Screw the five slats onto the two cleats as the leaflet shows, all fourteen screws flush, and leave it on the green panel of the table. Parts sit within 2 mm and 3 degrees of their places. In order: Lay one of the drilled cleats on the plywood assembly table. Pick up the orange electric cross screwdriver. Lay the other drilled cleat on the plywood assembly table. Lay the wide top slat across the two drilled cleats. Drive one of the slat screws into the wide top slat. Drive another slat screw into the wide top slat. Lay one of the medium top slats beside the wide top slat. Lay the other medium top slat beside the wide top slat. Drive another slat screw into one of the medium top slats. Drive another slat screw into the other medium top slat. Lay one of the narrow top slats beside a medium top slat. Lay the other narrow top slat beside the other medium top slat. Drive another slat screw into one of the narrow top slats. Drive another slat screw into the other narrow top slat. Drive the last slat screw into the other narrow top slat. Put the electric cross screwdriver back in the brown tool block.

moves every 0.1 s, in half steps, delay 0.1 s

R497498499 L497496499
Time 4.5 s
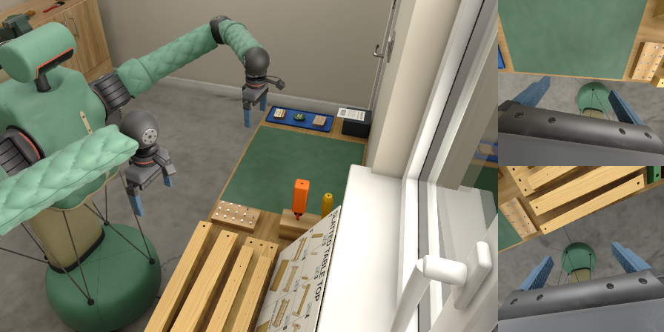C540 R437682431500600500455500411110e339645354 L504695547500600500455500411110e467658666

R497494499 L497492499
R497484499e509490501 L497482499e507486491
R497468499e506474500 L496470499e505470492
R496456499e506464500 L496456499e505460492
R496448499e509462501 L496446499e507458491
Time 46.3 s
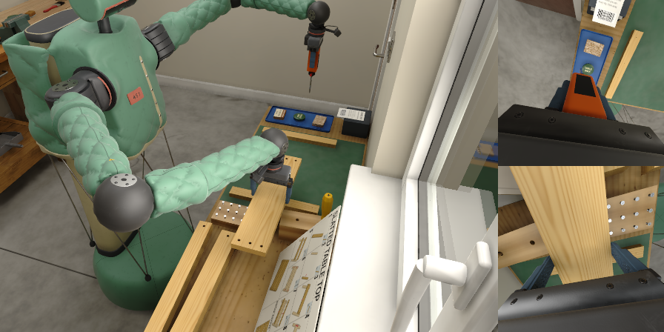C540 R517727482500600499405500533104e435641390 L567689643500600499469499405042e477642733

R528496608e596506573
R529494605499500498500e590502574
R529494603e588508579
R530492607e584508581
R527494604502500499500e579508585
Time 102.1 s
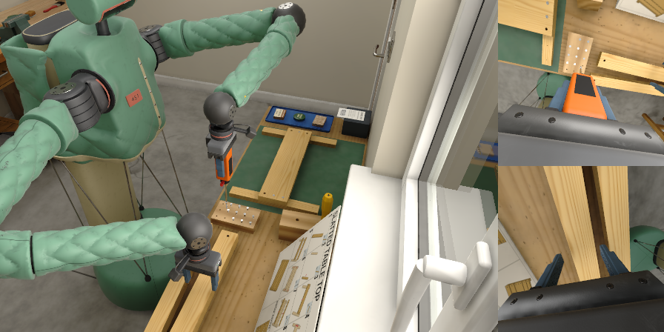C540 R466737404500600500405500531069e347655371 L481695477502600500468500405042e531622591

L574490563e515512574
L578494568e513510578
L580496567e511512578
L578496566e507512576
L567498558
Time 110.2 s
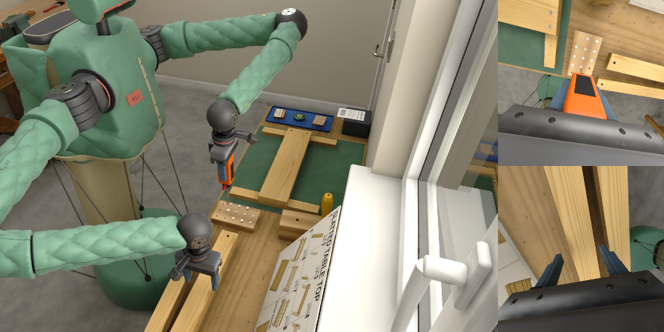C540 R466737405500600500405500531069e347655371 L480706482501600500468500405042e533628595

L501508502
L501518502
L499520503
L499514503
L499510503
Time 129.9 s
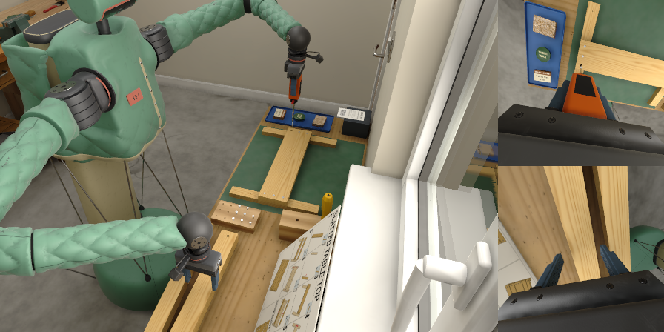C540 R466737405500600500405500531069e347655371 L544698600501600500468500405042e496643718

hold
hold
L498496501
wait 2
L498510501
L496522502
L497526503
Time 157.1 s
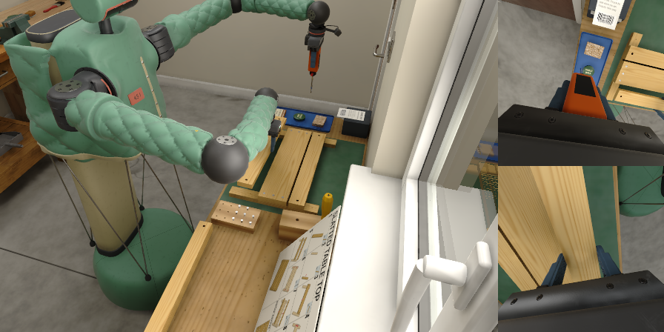C540 R514739556500600501406499533055e482655437 L568689644502600499468500405042e478647733

R497518499e507514510
Re502510505
hold
hold
hold
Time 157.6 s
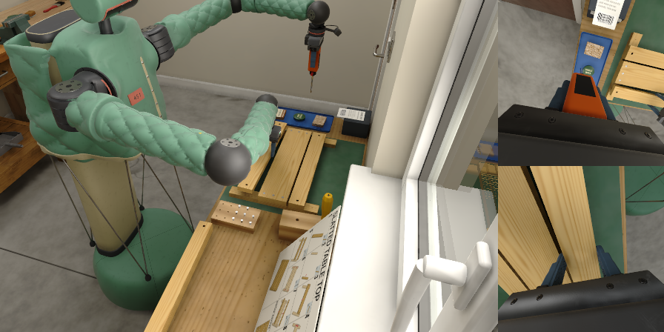C540 R514743557500600501406499534055e482656438 L568689644502600499468500405042e477647733

hold
hold
hold
R497496497
hold
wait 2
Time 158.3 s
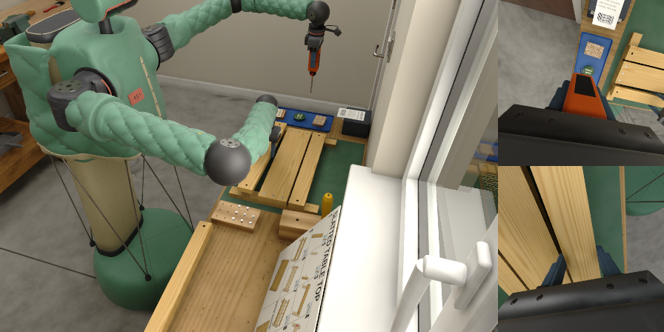C540 R514743556499600500406499534055e482656438 L568689644502600499468500405042e477647733

R497506499499496498500
R497516499499494498500
R497520499
R497514499
R497508499
R497504499
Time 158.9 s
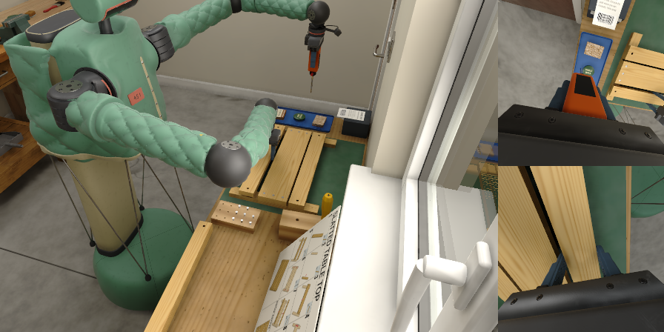C540 R514747556500600500405500532055e483658438 L568689644502600499468500405042e477647733

hold
R497500499500498500500
hold
hold
R497496499500500500500
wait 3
R497498499500500500510
R497498499500500500505
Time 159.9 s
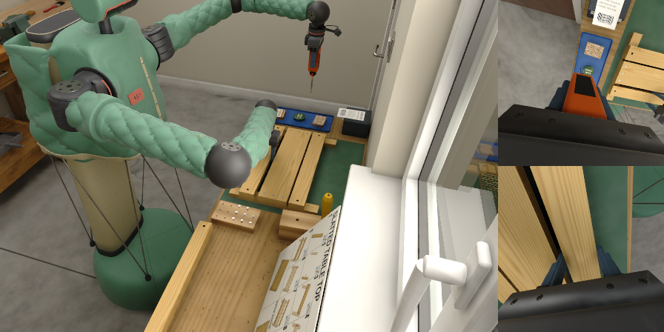C540 R514748556500600500405500532055e483659438 L568689644502600499468500405042e477647733

hold
hold
hold
R497490499499500494500
R497484499496498486500
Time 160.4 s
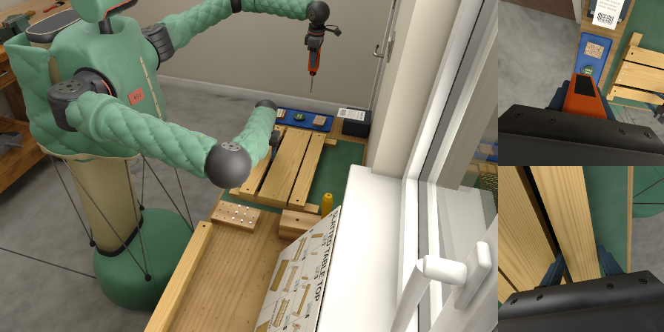C540 R514748556500600500405500532060e483659438 L568689644502600499468500405042e477647733

R496482500493498479500
R496486500491500475500
R499490498493500479500
R504494498496500486500
R505496498
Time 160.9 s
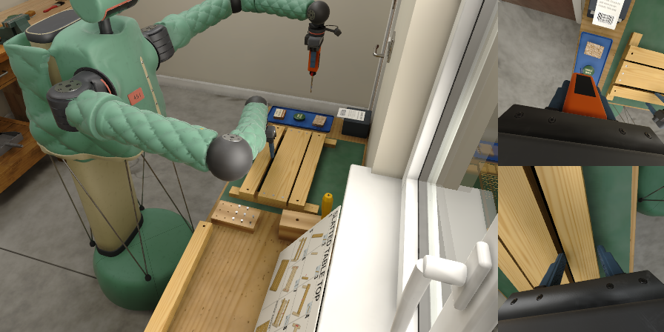C540 R514745556516598495406517530060e484653440 L568689644502600499468500405042e477647733

R506498495
R508498494
R507496497
R504496498
hold
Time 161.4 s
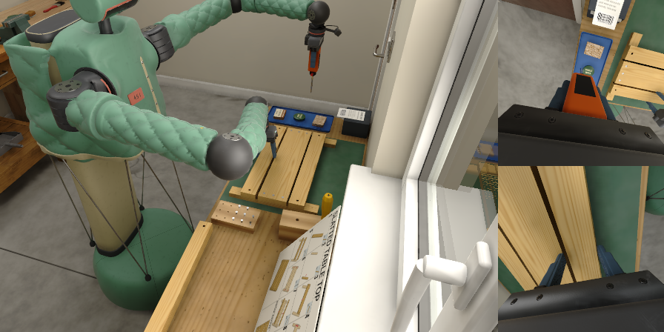C540 R516745556519598494407519530060e484653440 L568689644502600499468500405042e478647733

R499498498
hold
hold
R496494500 L488496477
R494486501 L475496454
R494468501 L464498429
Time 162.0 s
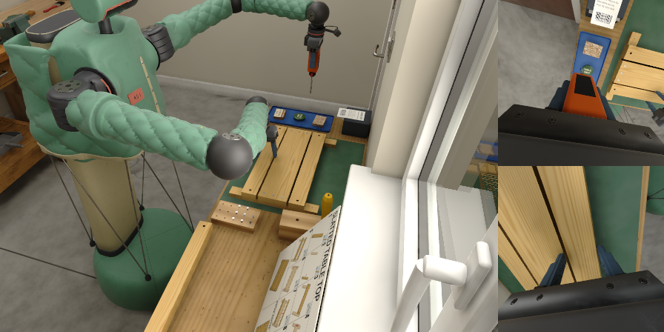C540 R516744556519598494407519530060e484653440 L567689641502600499468500405042e478647733

R495450498 L457498414
R496436495e497464497 L452500403e547488464
R492436486500500500497 L449502400e548482461
R480448461 L448502398
R465466432501500502500 L448500398
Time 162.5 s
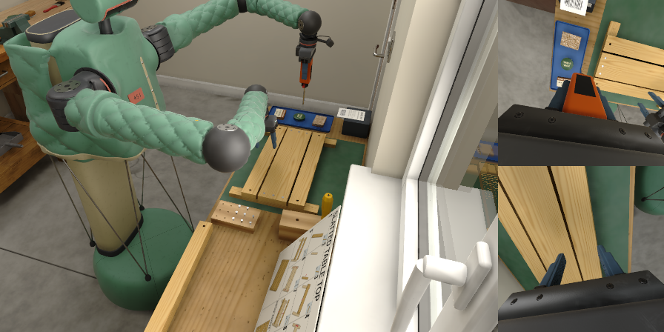C540 R515731554519598494407520530060e482645438 L555691618502600500468500405042e487645726

R456482410502500504500 L449500396
R452494403e439498418 L451500399
R450498397500500504500e431498413 L448502398e560486438
R451498399501498506500e425502415 L450502402e560484434
R449498400e419504416 L450502402e561486427
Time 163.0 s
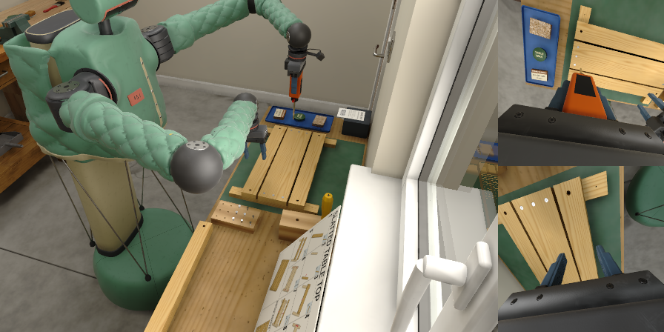C540 R503728530516599495406517530057e467642417 L543692591502600500468500405042e501641713

R450498402500500504500e413504418 L450502402e563490424
R451498399500500504500e407506419 L448502398e561486416
R451496399502500504500e400504424 L448500398
R450498397502498504500e393506427 L448502398
R451498399500498504500e390508431 L451500399
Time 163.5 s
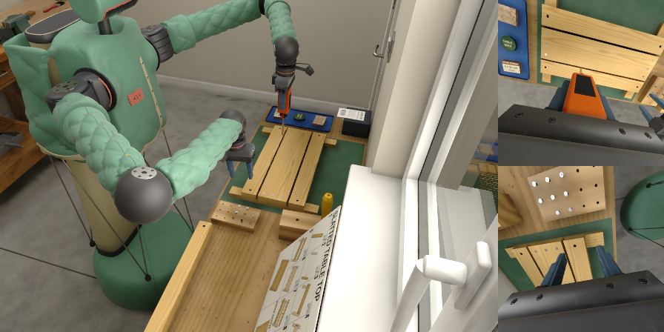C540 R491728504513599497405513530057e442642394 L530694565502600500468500405042e515636693

R451498399500500504500e384512436 L451502399
R452496401500500504500e383510443 L452500401
R451498399500500504500e375512446 L449502400
R449498400500498504500e375512455 L449502400
R450500402502498504500e371516461 L450504402
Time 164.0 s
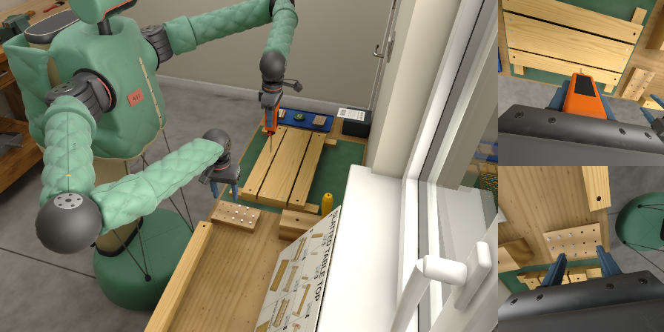C540 R478728477509600498405509529057e409643378 L517696539502600500468500405042e528633667

R452496403502500504500e376514472 L451502404
R452496401500500504500 L450502402
R453498405500500504500 L451502406
R452496403500500504500 L452502403
R452496401500500504500 L450502402
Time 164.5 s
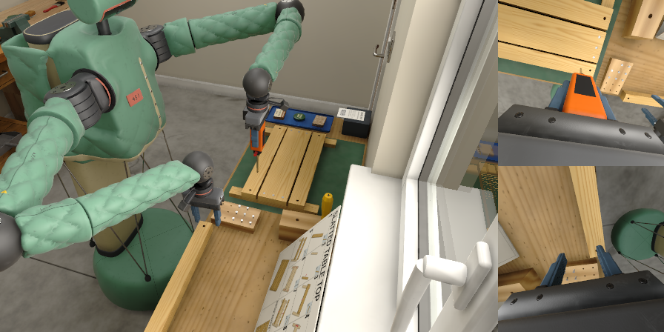C540 R466729451506600499404506528057e374648370 L504698512502600500468500405042e535631637

R452498403500498504500 L451502404e503504378
R452498403500498504500 L451502404e497500381
R453498405500500504500 L451502406e493502385
R454502407500500504500 L452502407e488508385
R462516425 L459506418e487514396
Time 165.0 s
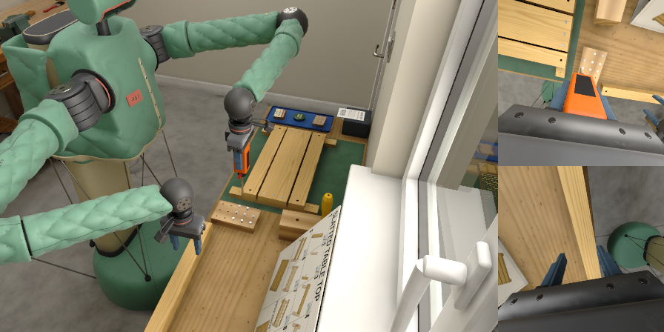C540 R453729425502600500404502527057e342655371 L491700486502600500468500405042e535631606

R470530443499500503500 L465510430e488518413
R484534468 L479520457e492520442
R494530487 L489526481e496520467
R498516501 L497516497
hold
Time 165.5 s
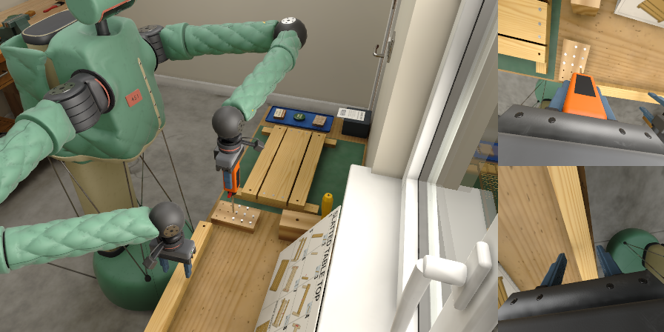C540 R448737413500600500404500527057e331658374 L485705472502600500468500405042e533633589

hold
hold
hold
hold
hold
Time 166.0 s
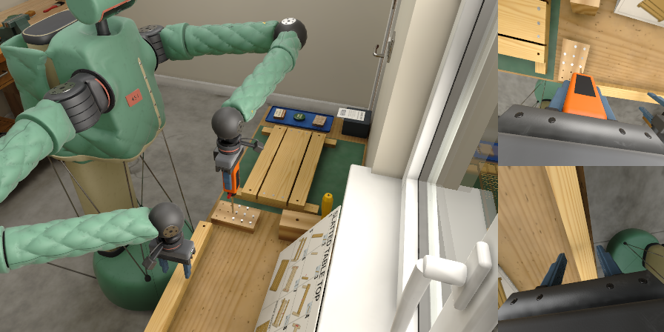C540 R448737414500600500404500527057e330658374 L485705472502600500468500405042e533634588

hold
R500496504
R501496506 L500494504
hold
L500496504
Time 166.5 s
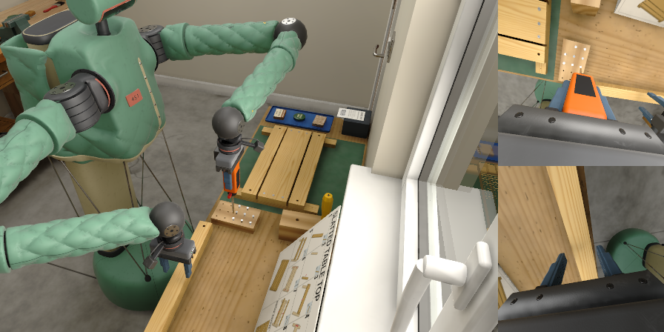C540 R448737414500600500404500527057e331658374 L485705473502600500468500405042e533634589

R499496503
hold
L499498503
L496510502
L496520502
L496520502
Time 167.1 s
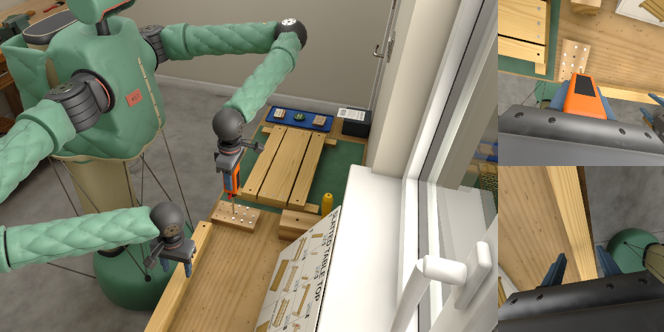C540 R448737414500600500404500527057e331658374 L485707473502600499468500405042e533634589

L499514503
L499510503
L499506503
L499504503
L499506503
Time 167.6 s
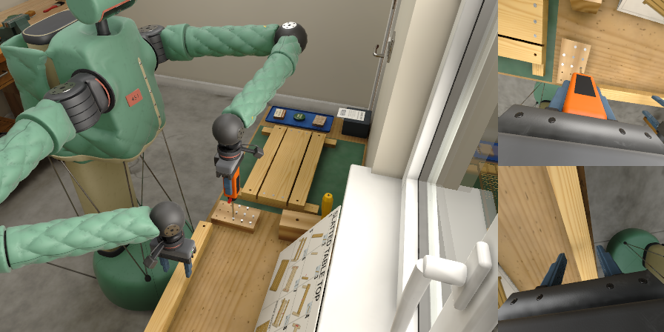C540 R448737414500600500404500527057e331658374 L485711473502600499468500405042e533637588

hold
L499500503
L497496503
L497490503
L499482503
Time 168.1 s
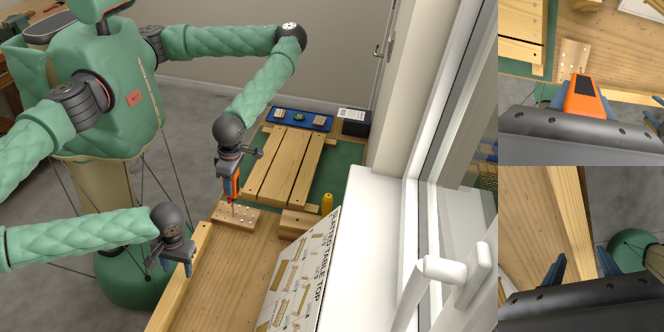C540 R448737414500600500404500527057e331658374 L485711473502600500468500405042e533638588

L499472503
L499464503
L499458503
L499454503e495482494
L500452504e496476500
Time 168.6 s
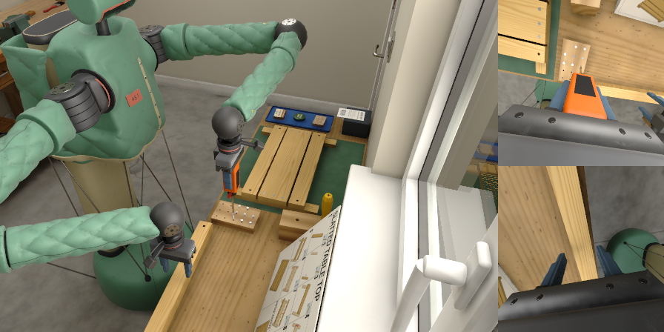C540 R448737414500600500404500527057e331658374 L485704473502600499468500405042e533634589

L507446515
L517448529
L538466555
L555484579
L563494592e514508595
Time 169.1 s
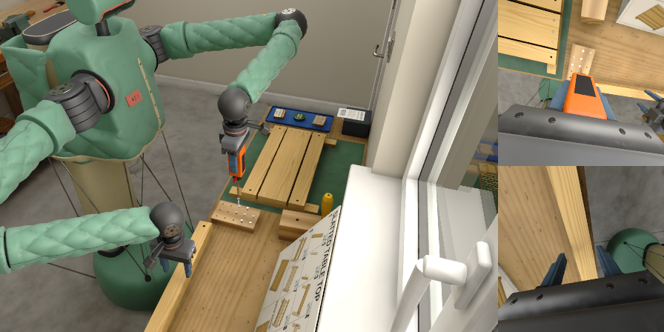C540 R448737414500600500404500527057e331658374 L491694481502600499468500405042e534628597

L566496593e511508598
L566496593e506510598
L566496595e503512604
L567496597e498514604
L566496595e494514599
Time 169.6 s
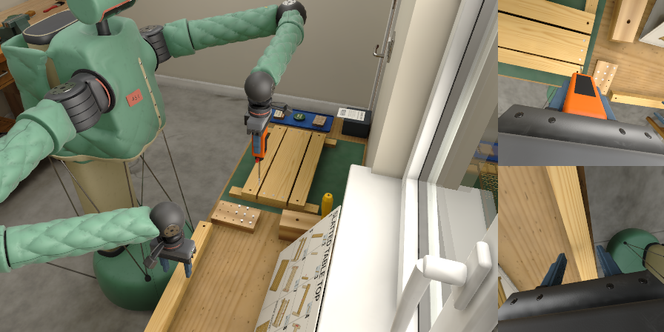C540 R448737414500600500404500527057e331658374 L509694505502600499468500405042e536630626

L567496595e490514596
L568496594e486514592
L566494593e483512589
L566496595e479514586
L566496595e477516585
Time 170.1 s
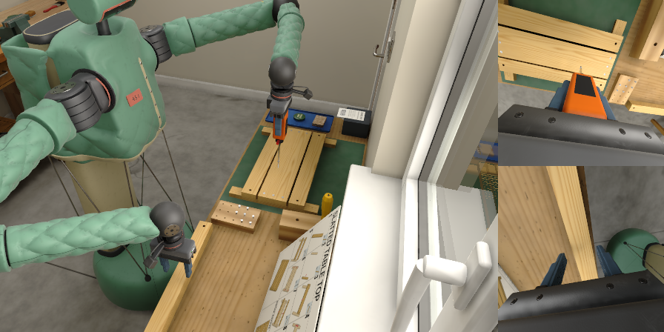C540 R448737414500600500404500527057e331658374 L527694529502600499468500405042e532633653

L567496597e474518584
L566496595e472516580
L569496596e471516577
L566496595e471518568
L566496595e469514564
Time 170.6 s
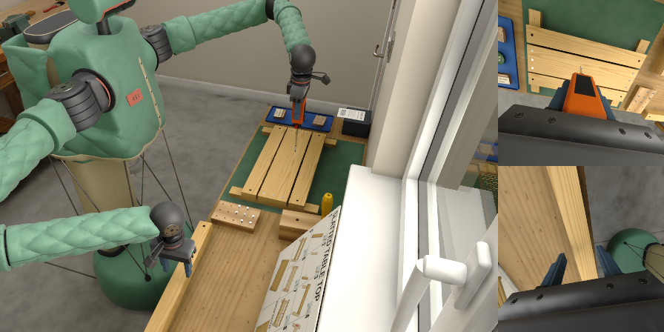C540 R448737414500600500404500527057e331658374 L545694554502600499468500405042e524636677

L566494595e470514560
L566494593e471512552
L566496593e471510548
L565498592e473510543
L559498583
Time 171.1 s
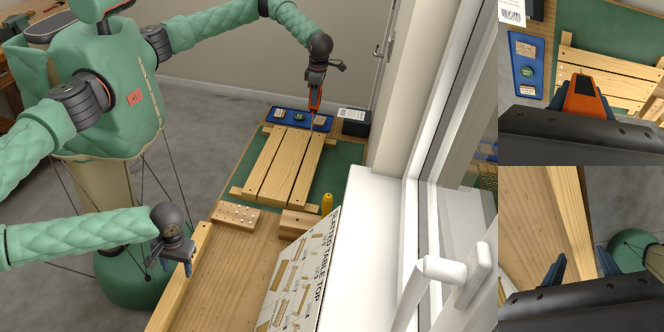C540 R448737414500600500404500527057e330658374 L562694578502600499468500405042e515640695

L549502570
L531512545
L517518528
L505512511
hold
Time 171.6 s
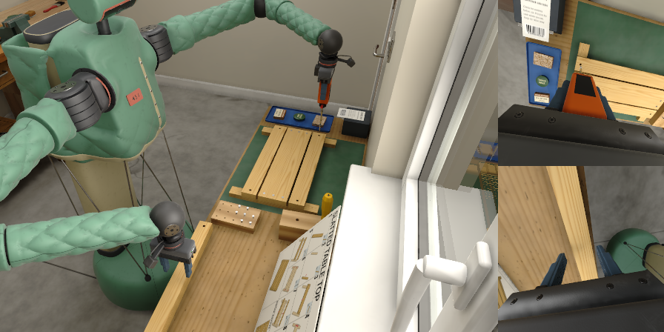C540 R448737414500600500404500527057e330658374 L572698591502600499468500405042e510643702

hold
hold
hold
L499496503
hold
hold
L498496501
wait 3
L499508503
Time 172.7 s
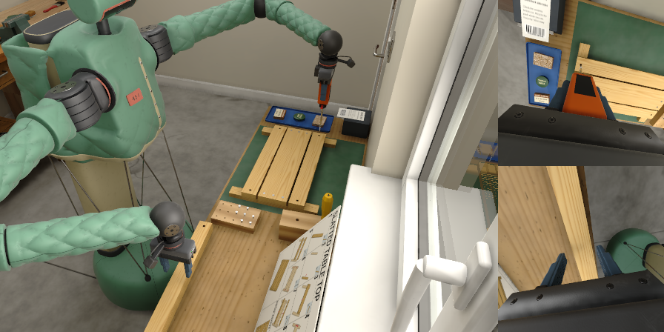C540 R448737414500600500404500527057e330658374 L572698591502600499468500405042e510643702

L499520503
L499526503
L498522501
L498518501e509506490
L498516501e506502493
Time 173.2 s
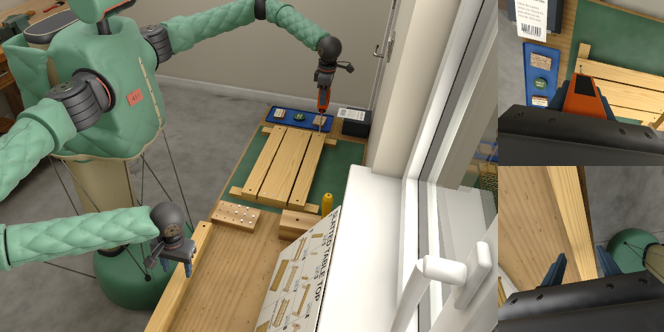C540 R448737414500600500404500527057e330658374 L572704591502600500468500405042e510645702

L501512502
L501512502
L501508502
L499508503
L497504503
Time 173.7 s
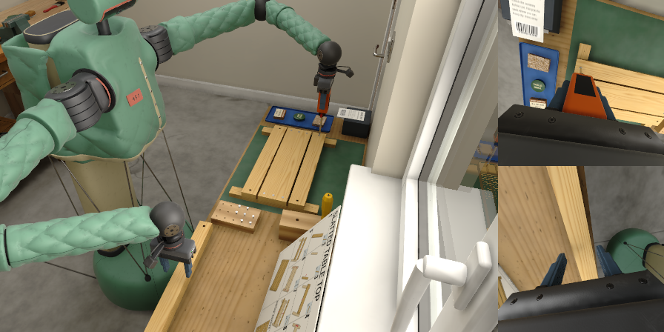C540 R448737414500600500404500527057e330659374 L573708591502600500468500405042e510646702

L495502502
L495502502
hold
hold
L499500503
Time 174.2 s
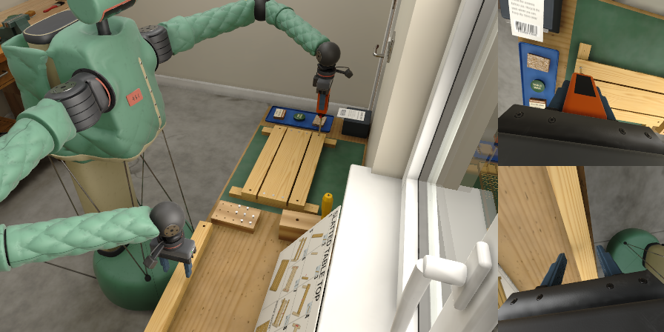C540 R448737414500600500404500527057e331658374 L572709591502600500468500405042e510646702

hold
hold
hold
L499506503
L499510503
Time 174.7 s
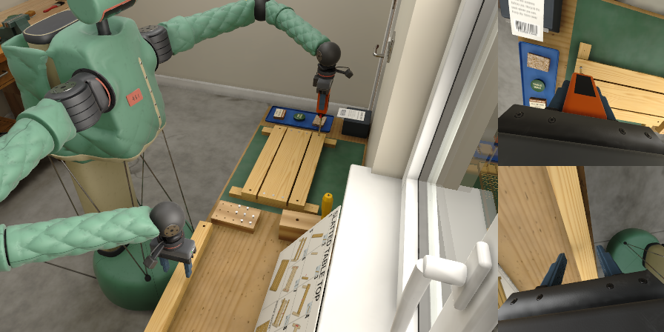C540 R448737414500600500404500527057e331659374 L572709591502600500468500405042e510646702

L499514503
L499518503
hold
L499520503
R501496502
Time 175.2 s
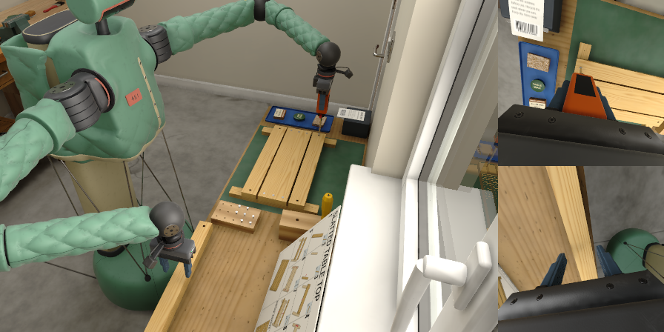C540 R448737414500600500404500527057e331658374 L572709591502600500468500405042e511647702

hold
hold
hold
L499518503
L499518503
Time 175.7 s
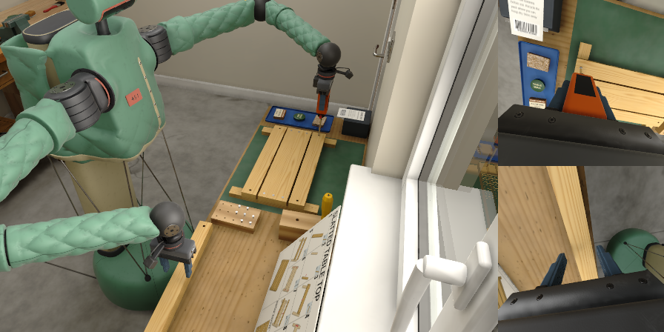C540 R448737414500600500404500527057e331658374 L572709591501600500469501405042e511647702

hold
L499518503
L499518503
hold
L499518503
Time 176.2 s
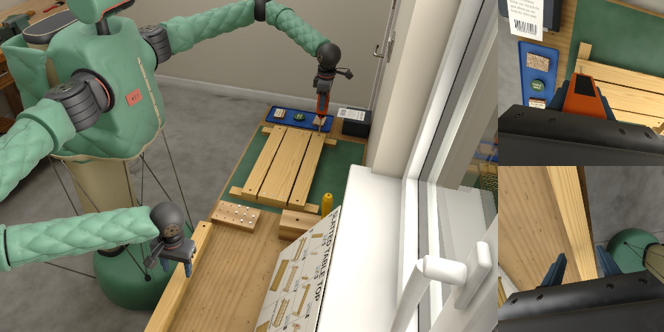C540 R448737414500600500404500527057e331658374 L572710591501600500469500405042e511647702

L499518503
L499518503
L499518503
L499518503
L499518503
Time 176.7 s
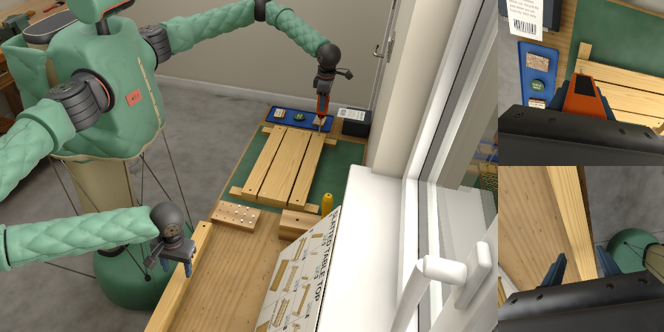C540 R448737414500600500404500527057e331658374 L572710591501600500469500405042e511647702

L499518503
L499518503
L499520503
hold
hold
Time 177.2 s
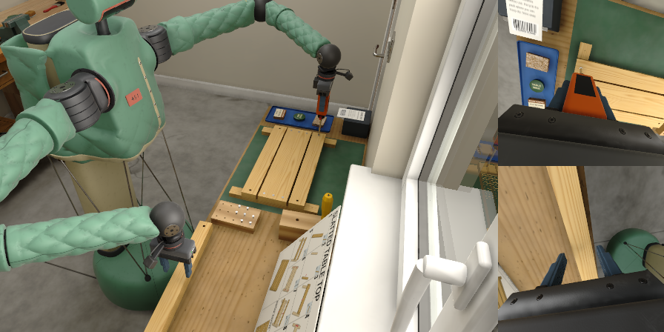C540 R448737414500600500404500527057e331658374 L572711591501600500469500405042e511647702

hold
L499518503
hold
L498520501
hold
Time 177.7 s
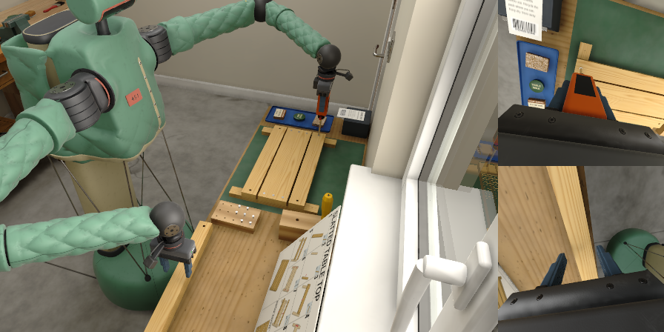C540 R448737414500600500404500527057e331658374 L572711591501600500469500405042e511648702

hold
hold
L497502503
L497486503
L499470503
